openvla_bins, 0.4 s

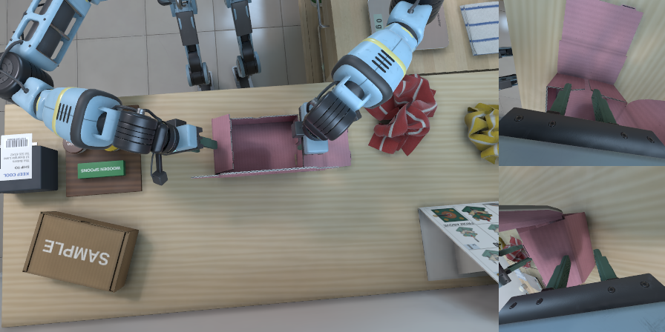R -112 -49 779, 50 7 86, -86 13 49, 44. L 133 -73 802, -10 10 99, 6 99 -10, 40. Base. Camera 860, 2 -12 -99

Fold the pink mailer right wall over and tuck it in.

150 129 137 115 92 134 116 128 128 128 128 128 128 93 128 128 128
